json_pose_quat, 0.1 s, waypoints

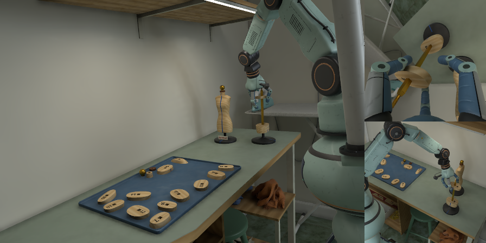R 393 -428 214, -2 -40 -92, 89 42 -20, 61, tips 0 -39 146, 33 19 147, -33 19 147. Base. Camera -131 950 419, 58 -79 -19, -81 -58 -9
{"arm": {"position": [0.393, -0.428, 0.214], "rotation": [0.096, 0.510, 0.836, -0.178], "gripper": 0.061, "thumb": [0.000, -0.039, 0.146], "index": [0.033, 0.019, 0.147], "middle": [-0.033, 0.019, 0.147]}, "base": [0.000, 0.000, 0.000]}

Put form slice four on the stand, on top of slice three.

{"arm": {"position": [0.392, -0.428, 0.191], "rotation": [0.096, 0.511, 0.836, -0.178], "gripper": 0.060, "thumb": [0.000, -0.038, 0.147], "index": [0.033, 0.020, 0.147]}}
